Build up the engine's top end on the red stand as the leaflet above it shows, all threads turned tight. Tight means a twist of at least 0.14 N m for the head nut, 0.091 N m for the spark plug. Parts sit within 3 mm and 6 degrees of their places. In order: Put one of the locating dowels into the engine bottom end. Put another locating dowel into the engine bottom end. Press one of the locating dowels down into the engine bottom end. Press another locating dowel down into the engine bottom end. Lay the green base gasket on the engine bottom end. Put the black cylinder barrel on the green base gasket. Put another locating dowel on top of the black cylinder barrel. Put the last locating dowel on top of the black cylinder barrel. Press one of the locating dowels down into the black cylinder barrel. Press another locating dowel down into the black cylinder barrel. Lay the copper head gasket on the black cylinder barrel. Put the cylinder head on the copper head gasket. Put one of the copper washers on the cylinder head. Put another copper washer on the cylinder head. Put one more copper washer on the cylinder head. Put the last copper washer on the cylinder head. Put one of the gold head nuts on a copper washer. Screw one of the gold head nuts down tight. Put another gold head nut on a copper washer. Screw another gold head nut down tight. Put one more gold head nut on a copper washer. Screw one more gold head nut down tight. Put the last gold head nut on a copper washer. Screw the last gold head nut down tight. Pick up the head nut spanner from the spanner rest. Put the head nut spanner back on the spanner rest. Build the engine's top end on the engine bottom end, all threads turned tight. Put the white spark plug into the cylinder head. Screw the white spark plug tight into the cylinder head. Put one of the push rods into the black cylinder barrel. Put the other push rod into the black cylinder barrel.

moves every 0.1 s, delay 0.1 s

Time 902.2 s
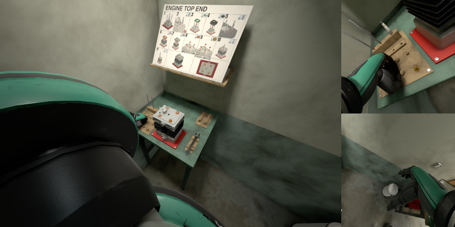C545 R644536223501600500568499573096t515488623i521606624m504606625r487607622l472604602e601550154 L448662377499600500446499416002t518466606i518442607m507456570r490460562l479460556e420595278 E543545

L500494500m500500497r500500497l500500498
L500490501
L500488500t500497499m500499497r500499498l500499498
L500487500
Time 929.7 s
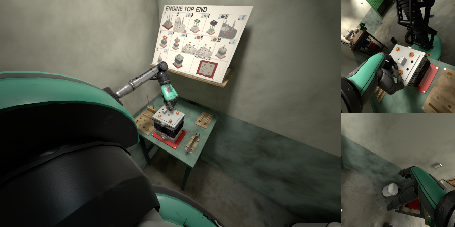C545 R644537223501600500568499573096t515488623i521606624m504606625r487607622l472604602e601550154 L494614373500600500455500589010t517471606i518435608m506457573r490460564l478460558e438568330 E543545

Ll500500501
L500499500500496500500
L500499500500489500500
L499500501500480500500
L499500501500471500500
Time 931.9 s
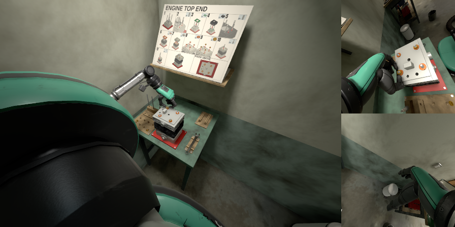C545 R644536223501600500568499573096t515488623i521606624m504606625r487607622l472604602e601550154 L493614373499600500405500531010t517471606i518435608m506456574r490460566l478460559e423574318 E543545

hold
L500500500
hold
hold
L499499500500490500500
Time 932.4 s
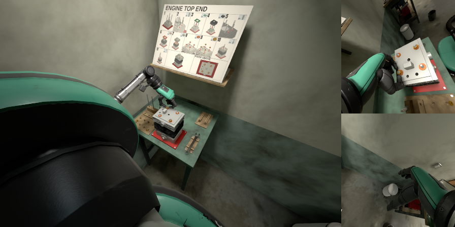C545 R644537223501600500568499573096t515488623i521606624m504606625r487607622l472604602e601550154 L493614373499600500405499531010t517471606i518435608m506456574r490460566l478460559e427579316 E543545

L499500500500478500500
L498500500500465500500
L498500499500455500500e487516468
L497500499500450500500
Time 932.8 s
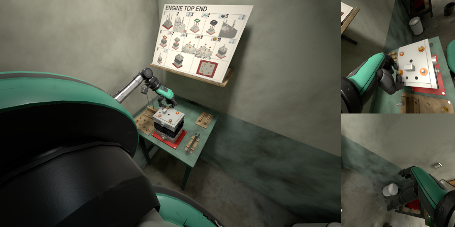C545 R644537223501600500568499573096t515488623i521606624m504606625r487607622l472604602e601550154 L493614373499600499400499504010t517471606i518435608m506456574r490460566l478460559e424582311 E543545

L498499499500451500500
L499499499501459500500
L500499500501470500500t500497500i500503500
L500500500500483500500t500495500i500505500
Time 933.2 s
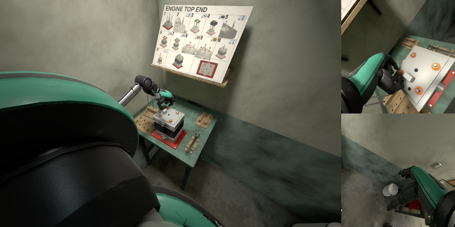C545 R644537223501600500568499573096t515488623i521606624m504606625r487607622l472604602e601550154 L492614373499600499419499442010t517471606i518435608m506456574r490460566l478460559e421588299 E543545

Li500505500
Li501505500
Lt500503500i501505500
Li501506500
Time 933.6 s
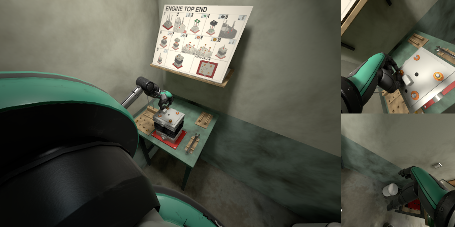C545 R644537223501600500568499573096t515488623i521606624m504606625r487607622l472604602e601550154 L492614373499600499429499430003t517467607i518441608m506456574r490460566l478460559e422590297 E543545

Lt500500499i500502498
Lt501496498i501503497m500500498r500500498l501500498
Lt501494497i501505496m500500497r500500497
Lt500497499i500503498m500500497r500500497l501500497
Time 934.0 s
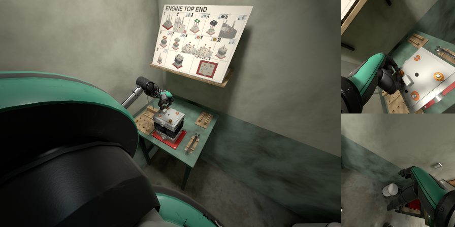C545 R644537223501600500568499573096t515488623i521606624m504606625r487607622l472604602e601550154 L492614373499600499428499430003t517468606i519443608m506456573r490460565l479460559e422590297 E543545

L500500499500502500500i500504498m500500497r500500497
L500500499500511500500m500500497r500500497l500500498
L501500500500522500500i501505497m500500497r500500497l500500498
L502500500500536500500t500498499i501506497m500500497r500500497l500500498e498489518
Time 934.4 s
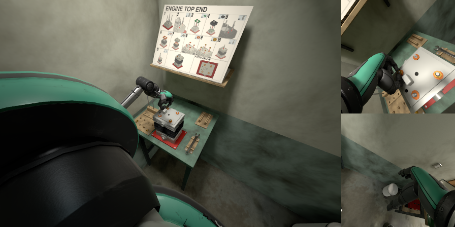C545 R644537223501600500568499573096t515488623i521606624m504606625r487607622l472604602e601550154 L492614373499600499425499434002t517466606i518442608m507456569r490460561l479460556e421589298 E543545

L502500500500546500500m500500497r500499497l500499498
L502500500500552500500t501495498i502508496m500500497l500499498
L502500500500553500500m500500497l500499498
L502500499500553499500m500499498r499499499l500499498e522483535
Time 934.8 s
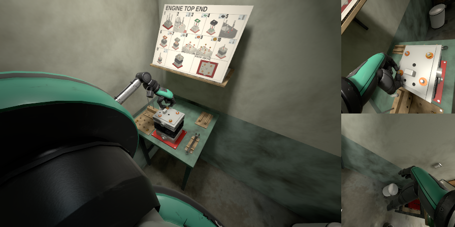C545 R644537223501600500568499573096t515488623i521606624m504606625r487607622l472604602e601550154 L493614373498600500401498488002t517466606i518442608m507456565r491459558l479459553e422583308 E543545

L502500498500553499500
L502500498500553500500
L502500498500551500500r500499499e530480531
L501500498500542500500e522478525
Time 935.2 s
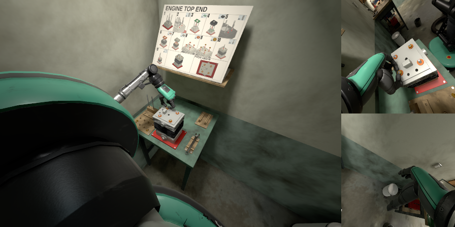C545 R644537223501600500568499573096t515488623i521606624m504606625r487607622l472604602e601550154 L494614373499600500419500559002t517466606i519442608m507455563r490459557l478459551e432576322 E543545

L500500499500531500500e513481517
L499500499500517500500
L499500500t501496498i500507497m500500499r500499499
Lt502496498
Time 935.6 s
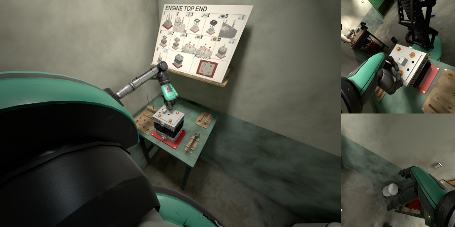C545 R644537223501600500568499573096t515488623i521606624m504606625r487607622l472604602e601550154 L494614372499600499454500589002t517466606i519442608m507455563r490458556l478458551e439568330 E543545

Li501506497
Li501506496
Lt502495498i501507496
hold
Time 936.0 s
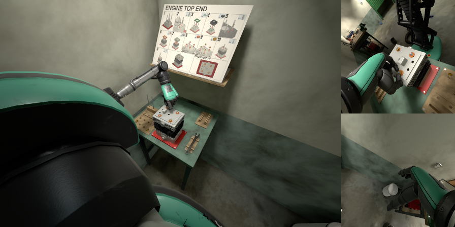C545 R644536223501600500568499573096t515488623i521606624m504606625r487607622l472604602e601550154 L494614372499600499455500589002t517466606i519443608m507455562r490457556l478458551e439568330 E543545

hold
Lt501498499i501504498
Lt500500499i500501500
Lt500501500i500499500
Lt500502500i500498500
Lt500503501i500498500
Lt500503500i499497499
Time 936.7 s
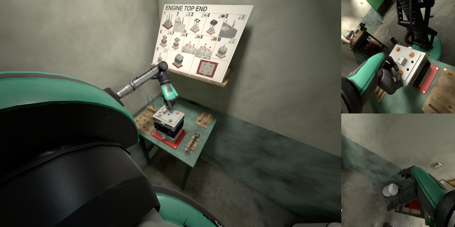C545 R644536223501600500568499573096t515488623i521606624m504606625r487607622l472604602e601550154 L494614372499600499455500589004t517467606i518441608m507455562r490457556l478458551e439568330 E543545

Lt500503500i499494499m500501504r500501504l500500502
Lm500501506l500501503
Li500497500m500500506r500502507l501502506
Lm500500506
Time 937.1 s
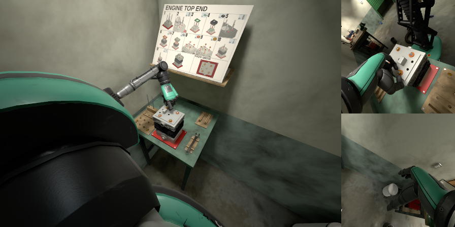C545 R644536223501600500568499573096t515488623i521606624m504606625r487607622l472604602e601550154 L494614372499600499454500589010t517471606i518435607m507456566r490458559l478459553e439568330 E543545

L500500500500494500500i500501500m500500506r500499503l500500503e493496499
L500500501500484500500r500500502l500500502e481491496
L498500501500469500500r500500502l500500502
L497501501500455500500r500501502
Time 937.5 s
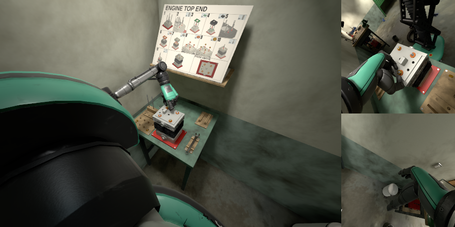C545 R644537223501600500568499573096t515488623i521606624m504606625r487607622l472604602e601550154 L494614373499600500446500584010t517471606i518435608m507456573r490459564l478460558e436567330 E543545

L497500501500448499500e452492476
L497499501501447499500
L498498501501451499500e461489475
L500498500500460499500
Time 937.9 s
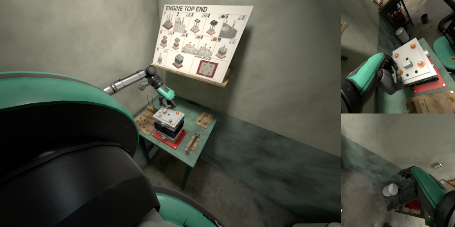C545 R644537223501600500568499573096t515488623i521606624m504606625r487607622l472604602e601550154 L493615373499600499405499532010t517471606i518436608m507456574r490460566l478460559e418563322 E543545

L500499500500472499500t500496500i500504500
L500500501500486500500t501495500i501505500
L500500501500495500500i501505500
Li500505500
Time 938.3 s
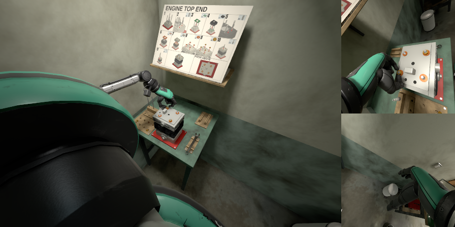C545 R644537223501600500568499573096t515488623i521606624m504606625r487607622l472604602e601550154 L493614373499600499400499491005t517468606i518439608m507456574r490460566l478460559e410561316 E543545

Lt500503500i500505500
Lt500502500i500501500
Lt500499499i501502498
Lt500496498i501504497m500500497r500500497l500500498
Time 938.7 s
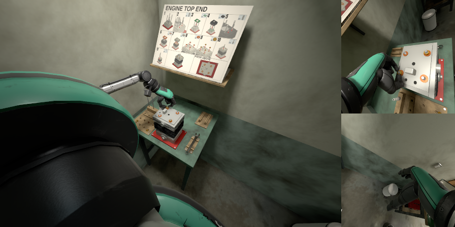C545 R644537223501600500568499573096t515488623i521606624m504606625r487607622l472604602e601550154 L493614373499600499401499490004t518468606i518442608m507456574r490460566l478460559e410561315 E543545

Lt500494498i501505497l501500497
Lt500496498m500500497r500500497
L499500500500504500500t500495498i501506497m500500497r500500497l501499498
L500500500500514500500i501507497m500500497r500500497l500500498
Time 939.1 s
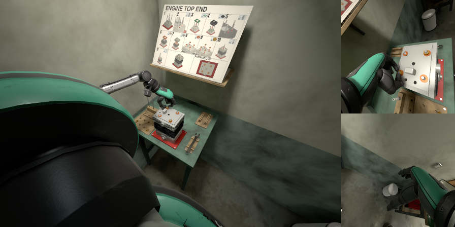C545 R644537223501600500568499573096t515488623i521606624m504606625r487607622l472604602e601550154 L493614373499600499400499490002t518466605i519442607m507456570r490460562l479460556e410561315 E543545

L501501499500527500500m500500497r500500497l500500498
L501501499500540500500m500500497r500500497l500500498
L501502499500548500500
L502502499500553500500m500500497r500499498l500499498
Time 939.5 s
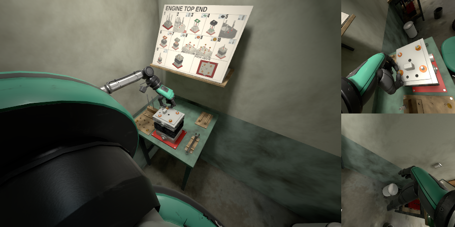C545 R644537223501600500568499573096t515488623i521606624m504606625r487607622l472604602e601550154 L493614373499600500405499532001t518466605i518442608m507456566r490460559l479460554e416562321 E543545

L502501498500553500500
L501501498500545500500
L500501499500533501500m500499498r499499499l500499499
L500501499500517501500
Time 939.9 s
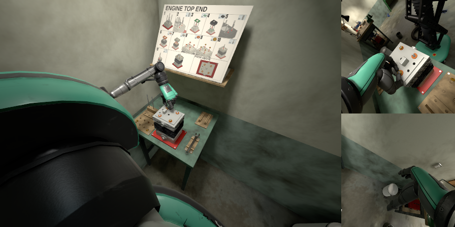C545 R644537223501600500568499573096t515488623i521606624m504606625r487607622l472604602e601550154 L494614373500600500446500584001t518466606i518442608m507456564r490459557l478459552e434567329 E543545

hold
L499501500500501500500t500497499i501506497r500499499
Lt500496498i501507496
Lr500499499
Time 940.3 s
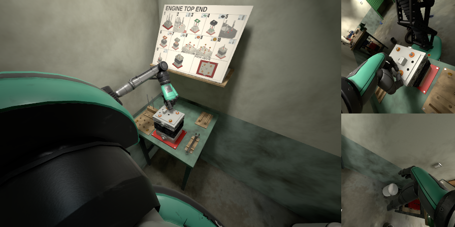C545 R644537223501600500568499573096t515488623i521606624m504606625r487607622l472604602e601550154 L494614373500600500455500589002t518466606i518442608m507455562r490458556l478458551e438567331 E543545

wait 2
Lt500497499i501505498
Lt500499500i500502500
Lt500501500i500499500
Lt500502500i500498500
Lt500503500
Lt500503500i500497500
Lt500504500i499494499m500501502r500501502l500501501
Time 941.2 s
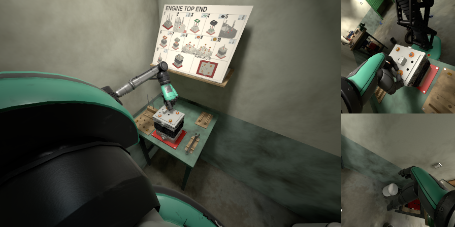C545 R644537223501600500568499573096t515488623i521606624m504606625r487607622l472604602e601550154 L494614372499600500455500589005t518468606i518441608m507455562r490457556l478458551e438567331 E543545

Lt500502501m500501506r500501504l500502503
Ll501502506
Li500500501m500500506r500501506l500500504
Lm499500506l500500503
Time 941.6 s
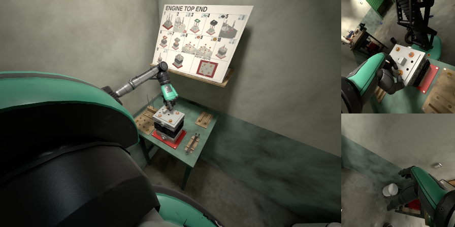C545 R644537223501600500568499573096t515488623i521606624m504606625r487607622l472604602e601550154 L494614372499600500455500589010t518471606i518435607m507456567r490458559l478460554e438567331 E543545

Li500501500r500501505
Lm500500503r500500502l500500502
Lr500500502l501500501
Ll501500501
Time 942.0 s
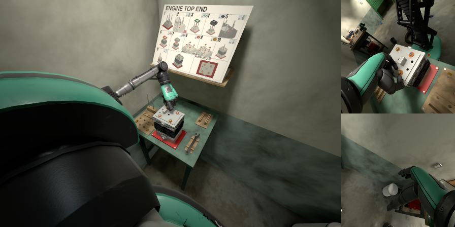C545 R644537223501600500568499573096t515488623i521606624m504606625r487607622l472604602e601550154 L494614372499600500455500589010t518471607i518436608m506456573r490459565l478460558e438567331 E543545

L500500500500498500500
L500500500500492500500l500501501
L500500501500484500500
L499500501500474500500
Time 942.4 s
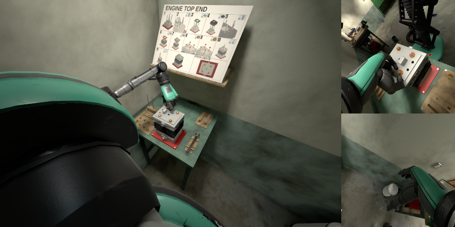C545 R644537223501600500568499573096t515488623i521606624m504606625r487607622l472604602e601550154 L494614372499600500449500586010t518471607i518436608m506456574r490460566l479461559e437567330 E543545

L498500501500467500500
L498499501500464500500
L499499501500465499500
L499499501500471499500
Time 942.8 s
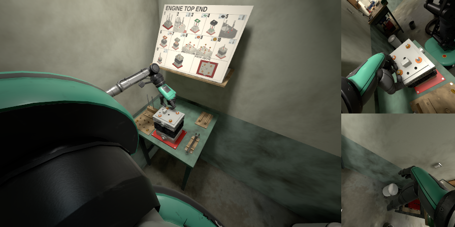C545 R644537223501600500568499573096t515488623i521606624m504606625r487607622l472604602e601550154 L494614373499600499416499554010t518471607i518436608m506456574r490460566l478461559e427566326 E543545

L499499500500479499500
L500499500500489500500
hold
hold
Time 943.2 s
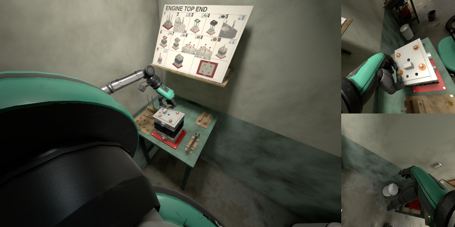C545 R644537223501600500568499573096t515488623i521606624m504606625r487607622l472604602e601550154 L493614373499600499405499531010t518471607i518436608m506456574r490460566l478461559e418563322 E543545

hold
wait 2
L500500500e501505498
Le505516495
L500501500e510526492
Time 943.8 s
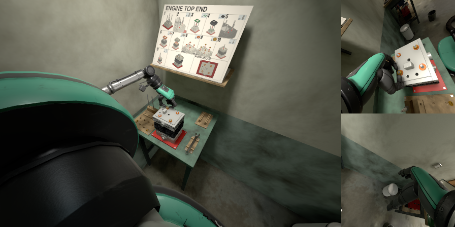C545 R644537223501600500568499573096t515488623i521606624m504606625r487607622l472604602e601550154 L493614373499600499405499531010t518471607i518436608m506456574r490460566l478461559e418564321 E543545

Le514529490
Le517528490
Le517525492
hold
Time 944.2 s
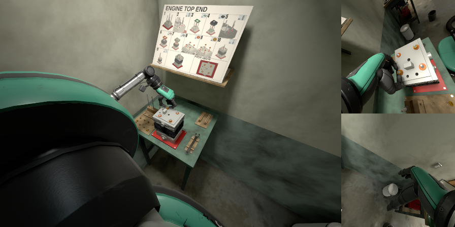C545 R644537223501600500568499573096t515488623i521606624m504606625r487607622l472604602e601550154 L493614373499600499405500531010t518471607i518436608m506456574r490460566l478461559e424575318 E543545

hold
hold
hold
L499500500500490500500
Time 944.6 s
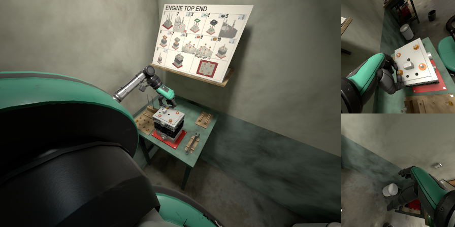C545 R644536223501600500568499573096t515488623i521606624m504606625r487607622l472604602e601550154 L493614373499600499405499531010t518471607i518436608m506456574r490460566l478461559e426578317 E543545

L499500500500478500500
L498500500500465500500e485513474
L498499500500455500500
L497500499500450500500
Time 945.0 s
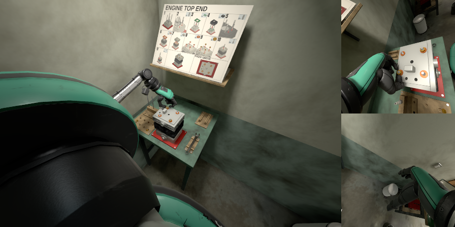C545 R644536223501600500568499573096t515488623i521606624m504606625r487607622l472604602e601550154 L493614373499600499400499496010t518471607i518436608m506456574r490460566l478461559e422580312 E543545

L498500499501451500500e494516469
L499499499501459500500
L499499500500470500500t499497500i500503500
L500500500500483500500t500495500i501505500
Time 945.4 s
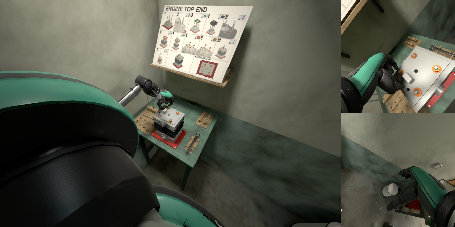C545 R644537223501600500568499573096t515488623i521606624m504606625r487607622l472604602e601550154 L492614373499600500422499438009t518471607i518436608m506456574r490460566l478461559e420587300 E543545

L500500500
Li500505500
Lt500503499i500505500
Li500502500
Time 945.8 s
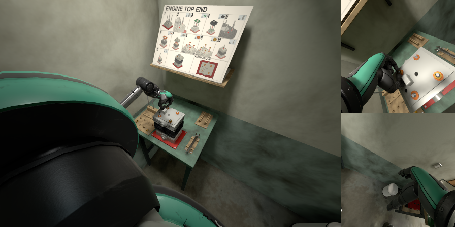C545 R644537223501600500568499573096t515488623i521606624m504606625r487607622l472604602e601550154 L492614373499600500428499430003t518467607i518441608m506456574r490460566l478461559e420589298 E543545

Lt500500499i500502499r500500499
Lt500495498i501503497m500500497r500500497l501500498
Lt500494498i501504497
Li501505497m500500497r500500497l501499497
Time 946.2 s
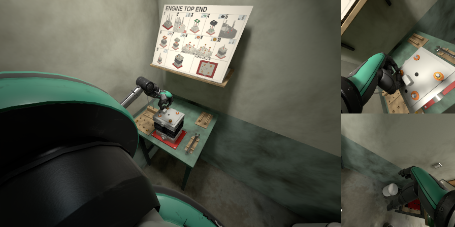C545 R644537223501600500568499573096t515488623i521606624m504606625r487607622l472604602e601550154 L492614373499600500428499430002t518467605i518442608m507456572r490460564l479461558e420589298 E543545

L500500499500502500500i501504498m500500497r500500497
L500500500500510500500i501506498m500500497r500500497l501500498
L501500500500522500500m500500497r500500497l500500498
L502501500500536500500t501496499i501507497m500500497l500500498
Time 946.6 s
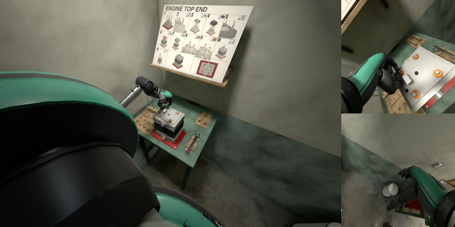C545 R644537223501600500568499573096t515488623i521606624m504606625r487607622l472604602e601550154 L492614373499600500422499437002t517466605i518442608m507456568r490460561l479460555e420588299 E543545

L502501500500546500500t501496498m500500497r500499497l500500498e502483527
L502501500499551500500m500500497l500499498
L502501499500553500500r500499498l500499498
L502501499500553500500m500499498
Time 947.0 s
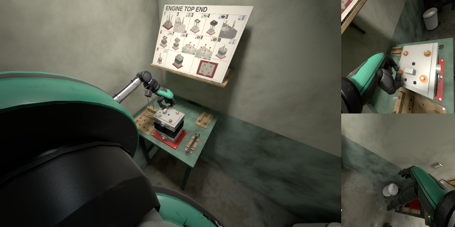C545 R644537223501600500568499573096t515488623i521606624m504606625r487607622l472604602e601550154 L493614373499600499400499497002t517466606i518442608m507456564r490459558l479460553e420581309 E543545

L502501498500553500500r499499499l500499499
L502501498500553500500
L502501498500552500500e534484530
L501500498500543500500r500499499e526482525
